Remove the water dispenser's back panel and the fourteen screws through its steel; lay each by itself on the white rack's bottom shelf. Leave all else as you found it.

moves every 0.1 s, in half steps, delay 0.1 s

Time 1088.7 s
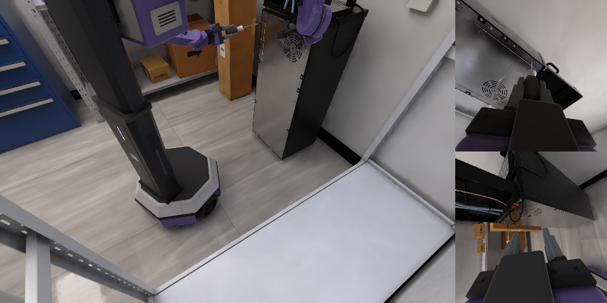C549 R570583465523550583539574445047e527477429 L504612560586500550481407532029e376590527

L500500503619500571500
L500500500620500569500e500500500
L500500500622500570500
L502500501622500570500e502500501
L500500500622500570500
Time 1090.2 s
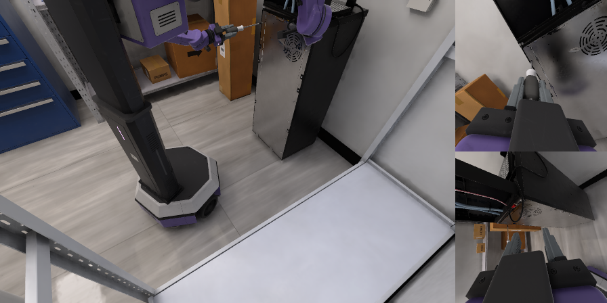C549 R570583465523550583539574445047e526477429 L505613561586500552538567436029e377588530

hold
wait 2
L503500502500500500500
L503500502494500495500e502502494
L505500504460500476500e503504492
L506498505422500454500
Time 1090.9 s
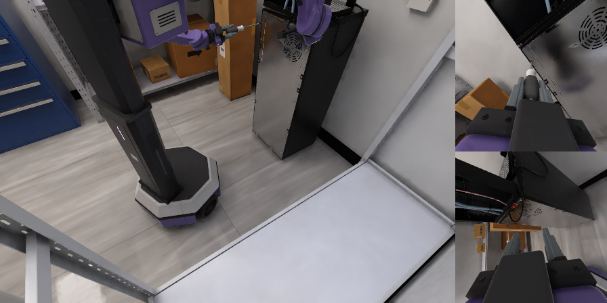C549 R570583465523550583539574445047e526477429 L505613561586501552536571440029e377588530

L506498505391500436500e505504494
L506498505377500428500e502504494
L506500505370500424500e503504492
L506500505368500423500e505504494
L506500505367500421500e505502494
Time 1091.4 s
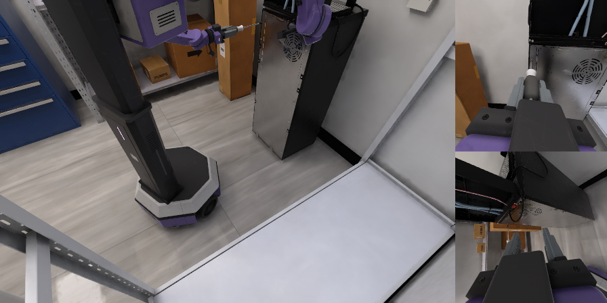C549 R569582465523550583539574445047e526477429 L505613561586501551551504414029e377589529

L506498505367500421500e505502496
L506498505368500423500e505502496
L506498505368498423500e505502496
L506498505368498423500e505502496
L506498505367498421500e505502496
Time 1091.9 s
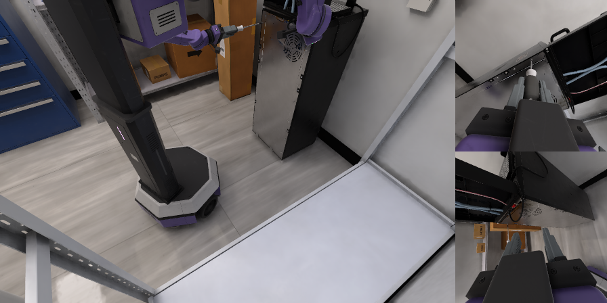C549 R570582465523550583539574445047e527477429 L505613561586500550528416453030e377590528

L506500505367500421500e505502496
L505500506367500421500e505502496
L506500505367500421500e505502496
L506500505367500424500e505502496
L506500505367498424500e505502496
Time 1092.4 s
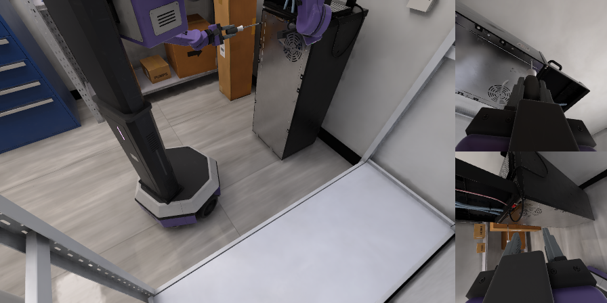C549 R569582465523550583539574445047e527477429 L505612561586500550478410538030e377590527

L506500505367500424500e506500499
L506500505366500423500e506500499
L505500506366500423500e506500499
L506500505366500423500e506502499
L506500505366500423500e506502499
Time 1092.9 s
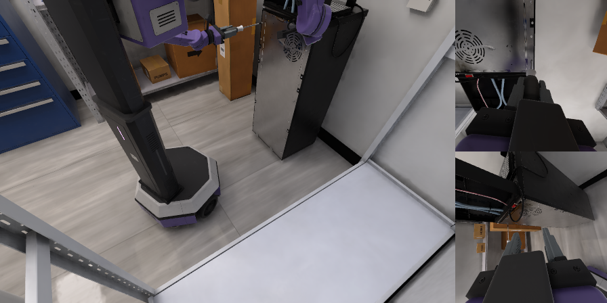C549 R569582465523550583539574445047e527477429 L505612561586499551449491586030e377590527

L506502505367500424500e506502499
L505502504375500427500e504500498
L502500501415500451500
L498500499460500476500
L498500499502500501500
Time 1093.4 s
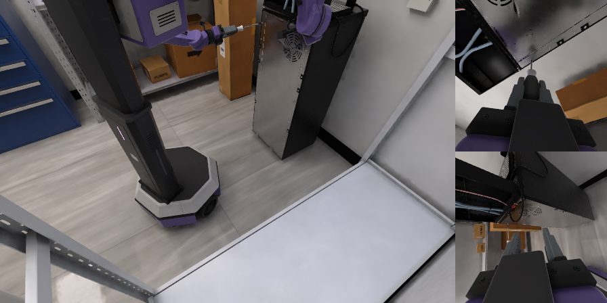C549 R570582465523550583539574445047e526477429 L504612561586499551465572559030e377590526

L498500499530500517500
L498500499560500536500e498500499
L498500499587500550500
L498500499606500562500e498502499
L500500500616500569500
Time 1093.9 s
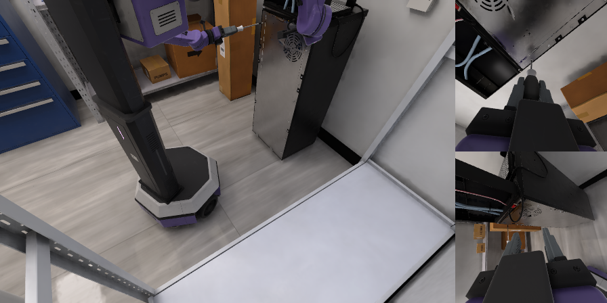C549 R570583465523550583539574445047e527477429 L504612561586499551458558570030e376590526

L502500501619500571500e498502499
L502500501619500571500
L502500501620500569500e500500497
L502500501620500569500
L502500501622500570500e498500499
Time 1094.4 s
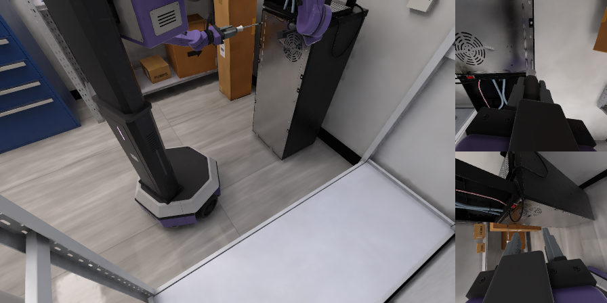C549 R570583465523550583539574445047e526477429 L504612560586499551452469582030e376590527

L500500500622500570500
L498500499622500570500e498500499
L498500499619500571500
L500498500619500571500e498500499
L502500501620500569500
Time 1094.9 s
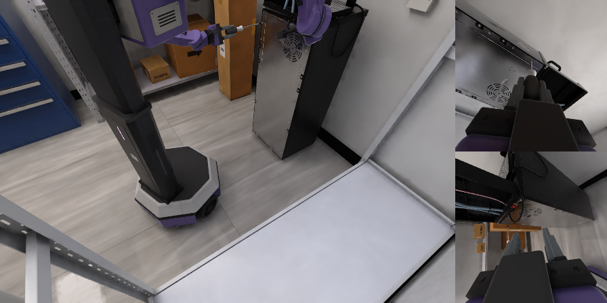C549 R570583465523550583539574445047e527477429 L504613560587500550485404525030e376590527

L500500500622500570500e500500500
L500500500622500570500
L500498500621500572500e502500501
L500498500620500569500
L500500500620500569500e500500503
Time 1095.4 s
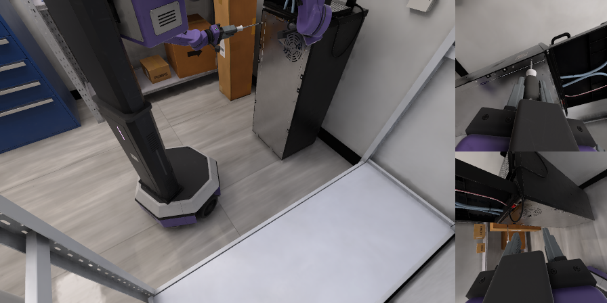C549 R570583465523550583539574445047e527477429 L504613560586501550532422447030e376590527

L500500500620500569500
L500500500622500570500e502500501
L502500501622500570500
L500500500622500570500e502498504
L502498501616500569500
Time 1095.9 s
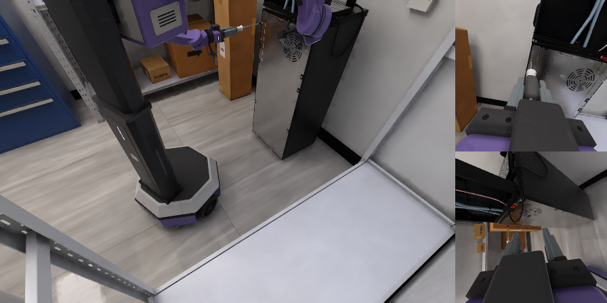C549 R570583465523550583539574445047e526477429 L504613560586501551551505414030e376589528

L503498502595500556500
L506498505570500540500e508498503
L505500504541500522500
hold
hold
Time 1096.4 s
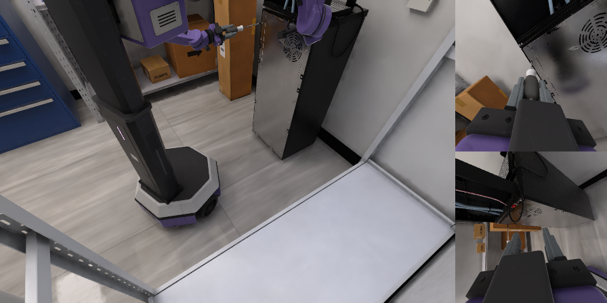C549 R570583465523550583539574445047e526477429 L504613561586501552538567436030e377589529

L503500502502500501500
hold
hold
hold
L505500504460500476500
L508500503421500453500e505502496
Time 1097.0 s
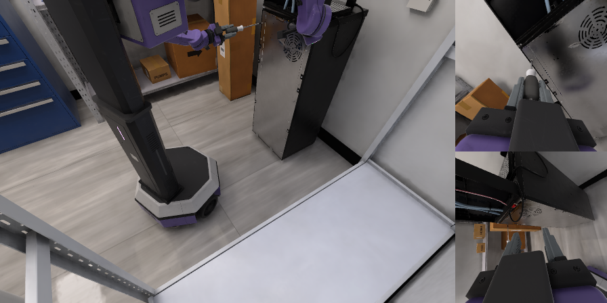C549 R570583465523550583539574445047e526477429 L504613561586501552536571440030e377589529

L508498503387500434500e505502494
L506498505373500426500e503504492
L506498505368500423500e504502495
L506498505368500423500e504502495
L506498505368500423500e505502496
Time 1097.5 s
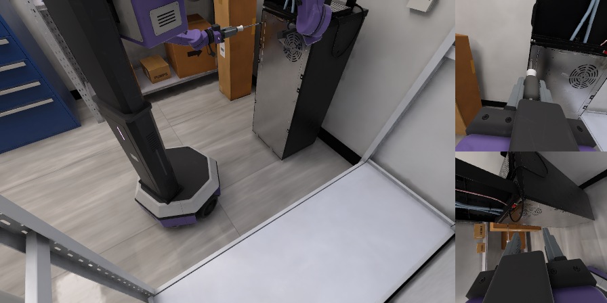C549 R570582465523550583539574445047e527477429 L504613561586501551551493414030e377589528

L506498505368500423500e505502496
L506498505367498421500e505502496
L506498505367498421500e505502496
L506498505367498421500e505502496
L506500505367500421500e505502496
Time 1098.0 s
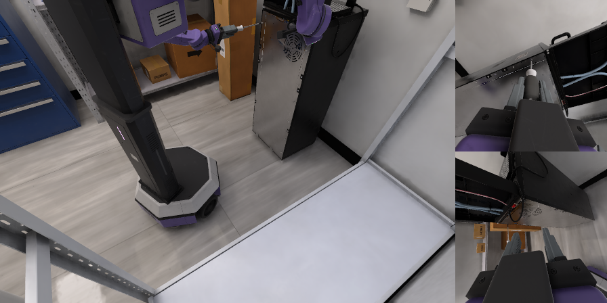C549 R570582465523550583539574445047e527477429 L504612560586501550524411461030e376590527

L505500506367500421500e505502496
L505500506368500423500e505502496
L506498505367500424500e505502496
L506498505367498424500e507502497
L506500505366498423500e507502497
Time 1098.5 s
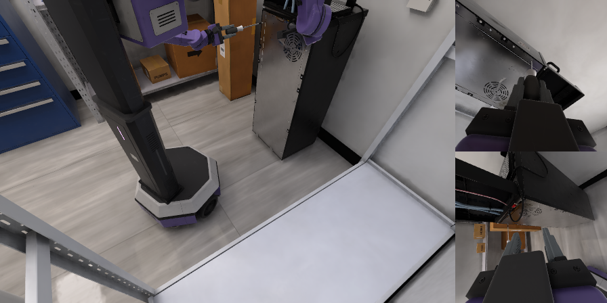C549 R569582465523550583539574445047e527477429 L504612561587500550474415545030e376590527

L506500505366500423500e506500499
L506500505368500423500e506500499
L506500505367500424500e506500499
L506500505367500424500e507502497
L506500505366500423500e506500499
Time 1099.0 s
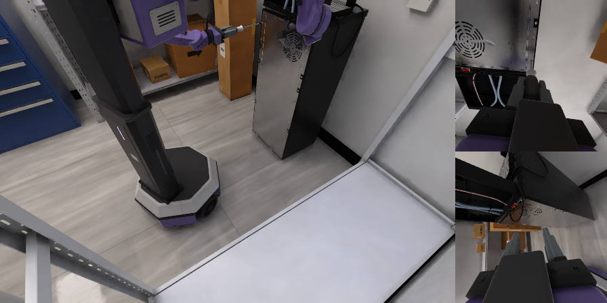C549 R569582465523550583539574445047e527477429 L504612561586499551449501586030e377590526

L506500505366500423500e506500499
L506500505375500427500e506500499
L502500501415500451500
L498500499460500476500
L498500499502500501500
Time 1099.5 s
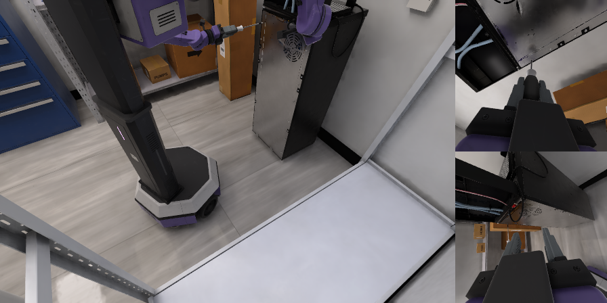C549 R570582465523550583539574445047e527477429 L504612561586500551468578553030e376591526

L498500499528500515500
L498500499559500535500e498500499
L498500499587500550500
L498500499608500563500e498502499
L500500500617500567500
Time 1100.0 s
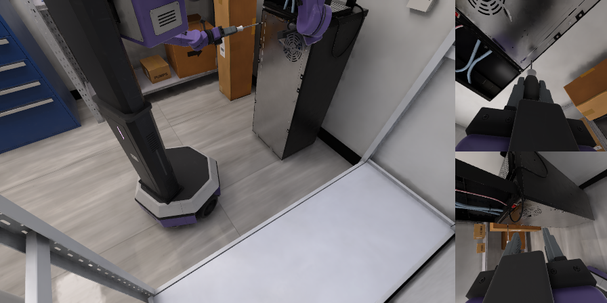C549 R570583465523550583539574445047e527477429 L504612560586499551456551574030e376590526

L502500501620500569500e498502499
L502500501620500569500
L502500501620500569500e500500497
L502500501620500569500
L502500501622500570500e500500497
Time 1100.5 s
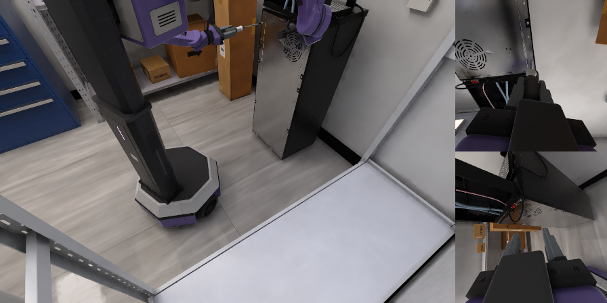C549 R570583465523550583539574445047e526477429 L504612560586499550454460579030e376591526

L500500500622500570500
L498498499622498570500
L498498499620498569500e498500499
L500498500619500571500
L502500501620500569500e500502497
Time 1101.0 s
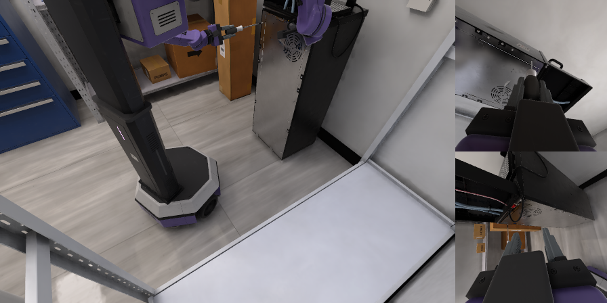C549 R570583465523550583539574445047e527477429 L504613560587500550490402517030e376590526

L500500500622500570500
L500500500622500570500
L502500501622500570500e502500501
L502500501620500569500
L500500500620500569500
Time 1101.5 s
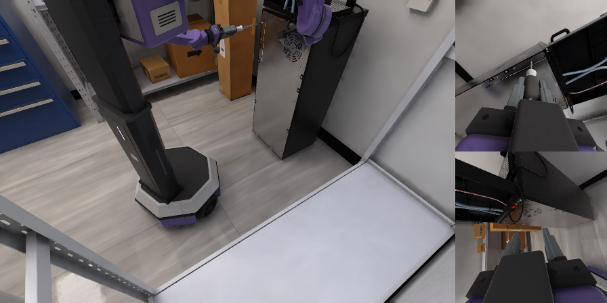C549 R570583465523550583539574445047e526477429 L504613560586501550535428440030e376590527

L498498499620498569500e502498501
L500498500621500572500
L500498503622500570500e502500501
L502500501622500570500
L502500501617500567500e503500502
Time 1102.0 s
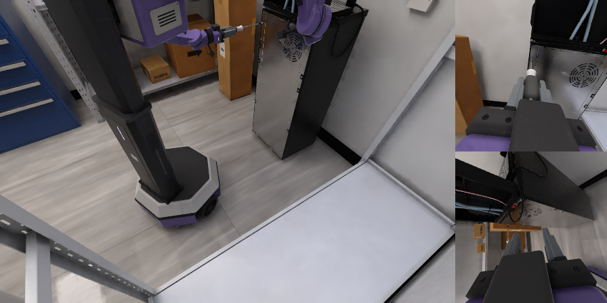C549 R570583465523550583539574445047e527477429 L504612560586501551550515415030e376590528

L503500502596500555500
L506500505570500540500
L505498504540500524500
hold
hold
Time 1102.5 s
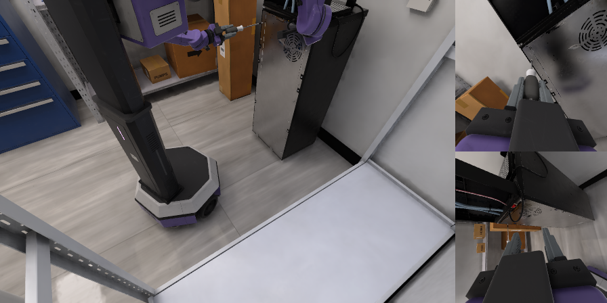C549 R570583465523550583539574445047e526477429 L504613561586501552536570439030e377589528

hold
L503500502
hold
L503500502494500495500
L505500504460500476500e505502494
L508500503422500454500
L508500503392500435500e505504494
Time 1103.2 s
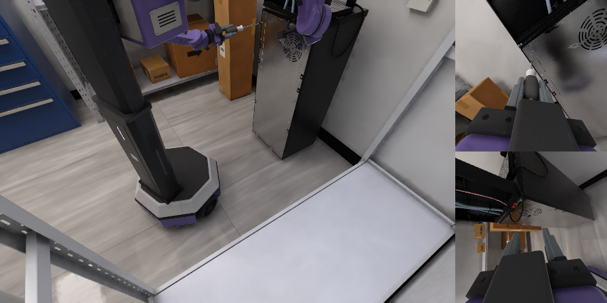C549 R570583465523550583539574445047e526477429 L504613561586501551537568437030e377589529

L508498503376500426500e504504495
L506498505370500424500e504504495
L506498505368500423500e504502495
L506498505367500421500e504502495
L506498505367500421500e504502495
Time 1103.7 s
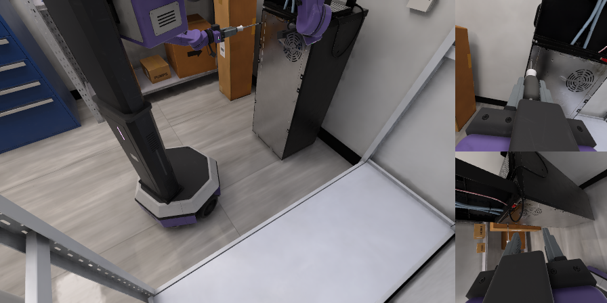C549 R569582465523550583539574445047e526477429 L504613561586501551550484415030e376590527

L506498505367500421500e505502496
L506498505367500421500e504500498
L506498505367500421500e504500498
L506498505368500423500e504500498
L506498505368500423500e504502498
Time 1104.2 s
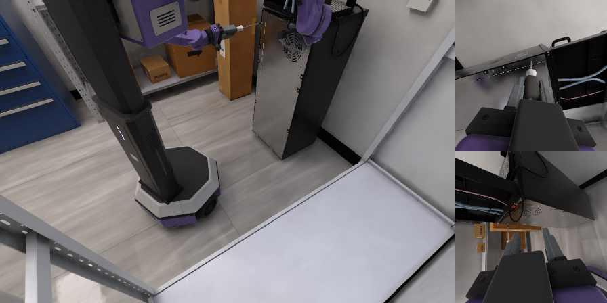C549 R570582465523550583539574445047e527477429 L504613560586500550519407469030e376590527

L506498505368500423500e505502496
L506498505367500421500e506500499
L506498505366500423500e506500499
L506500505366500423500e506500499
L506500505367500424500e506500499
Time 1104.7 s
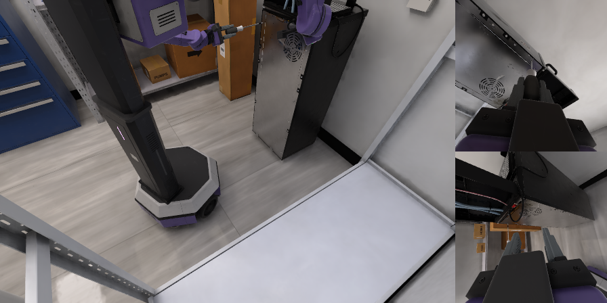C549 R569582465523550583539574445047e526477429 L504612560586500550469421553030e376591526

L506500505368500423500e506500499
L506500505367500424500e506500499
L506500505366500423500e506500499
L506500505366500423500e506500499
L506500505367500421500e506500499
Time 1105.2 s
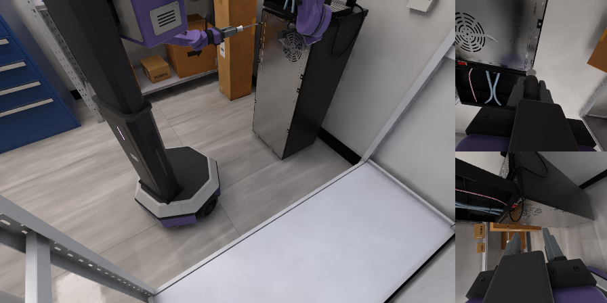C549 R569582465523550583539574445047e527477429 L504612560586499551449511586030e376591526

L506502505375500427500e504500501
L502500501415500451500
L498500499460500476500
L497500498502500501500
L498500499528500515500
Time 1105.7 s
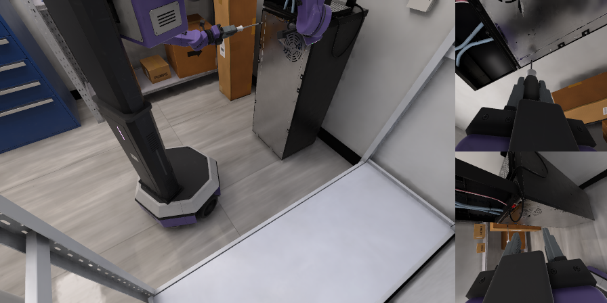C549 R570583465523550583539574445047e527477429 L504612560586499552469579552030e376591526

L498500499559500535500e498500499
L498500499587500550500
L498500499608500563500e500502497
L500500500617500567500
L500500500620500569500e498502499
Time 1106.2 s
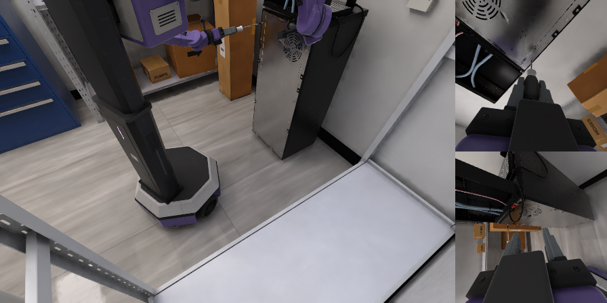C549 R570583465523550583539574445047e527477429 L504612560586499551454543578030e376591526

L502500501620500569500
L500498500619500571500e500502497
L500498500621500572500
L502500501622500570500e500502497
L500500500622500570500
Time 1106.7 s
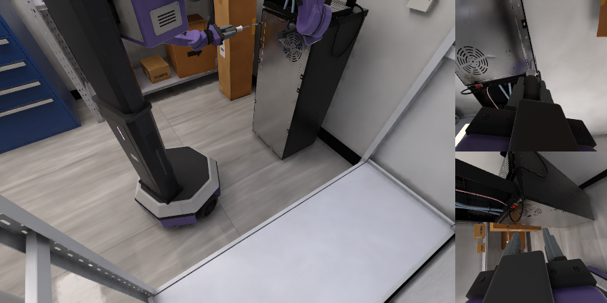C549 R570583465523550583539574445047e526477429 L504612560586499551456451575030e375591526

L500500500620500569500e500502497
L500500500620500569500
L500500500620500569500e501500498
L500500500620500569500
L500500500620500569500e501500498
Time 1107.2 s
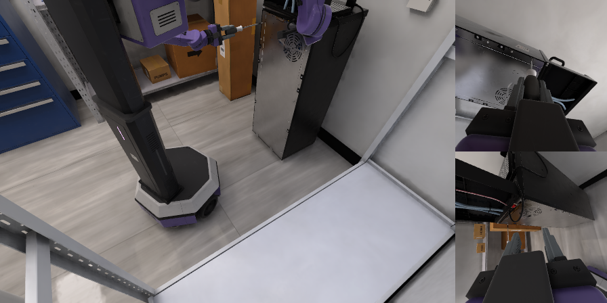C549 R570583465523550583539574445047e526477429 L504613560587500550495401509030e375591526

L500498500622500570500
L500498500622500570500e502500501
L500498500622500570500
L500500500620500569500e502500501
L500500500620500569500
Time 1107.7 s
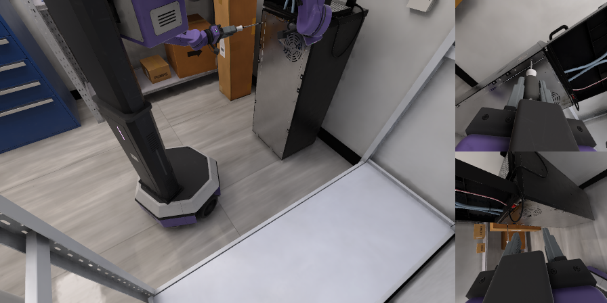C549 R570583465523550583539574445047e527477429 L504613560586501550538435435030e375590526

L500500500620500569500e502500501
L502498501622500570500
L500498500622500570500e502498504
L502498501617500567500
L503500502596500555500
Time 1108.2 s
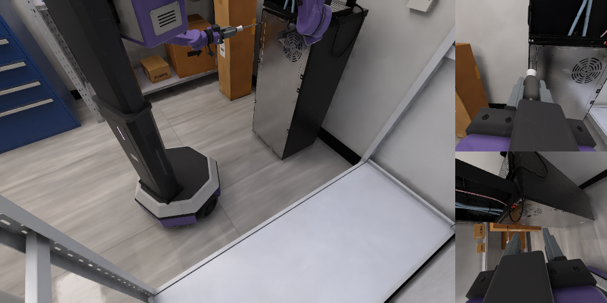C549 R570583465523550583539574445047e526477429 L504613560586501551550524417030e376590527

L506500505570500540500e509498501
L505498504540500524500
L506498502519500511500
hold
hold
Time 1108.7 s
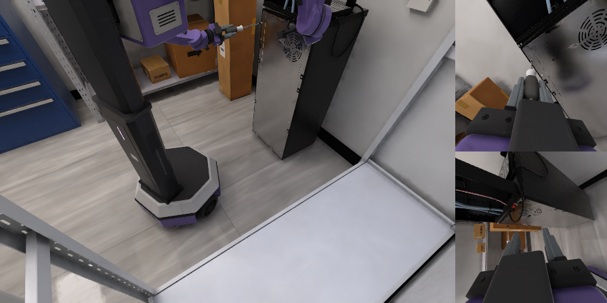C549 R570582465523550583539574445047e527477429 L504612561586501551536571439030e376590528

hold
L505500504460500476500
L508500503421500453500e506502499
L506500505387500434500e504502498
L506498505376500426500e504504495
